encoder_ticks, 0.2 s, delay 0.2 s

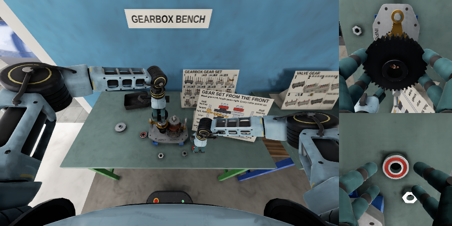R joints 74 40 -115 100 -112 58 69, 404 -167 58, 0 0 -100, -100 0 0, 46, tips 19 -31 131, 19 31 131, -19 31 131, -19 -32 131. L joints 99 19 -109 85 -80 74 63, 500 49 257, 1 0 -100, 100 0 1, 66, tips 19 40 131, 19 -42 132, -19 -41 131, -19 40 131. Torso joints 855. Base. Head 0 52. Camera 132 -1 728, 62 0 -79, 0 -100 0
2889,2505,737,3188,776,2712,2836,46,19,-31,131,19,31,131,-19,31,131,-19,-32,131,3174,2264,802,3016,1134,2892,2770,66,19,40,131,19,-42,132,-19,-41,131,-19,40,131,855,0,0,2048,2049,2634

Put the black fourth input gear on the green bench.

3034,2567,794,3329,894,2848,2837,52,19,-37,132,19,37,131,-19,37,131,-19,-37,131,3216,2480,749,3259,1079,2862,2795,51,19,20,127,19,-11,125,-19,-11,125,-19,11,126,855,0,0,2048,2049,2634
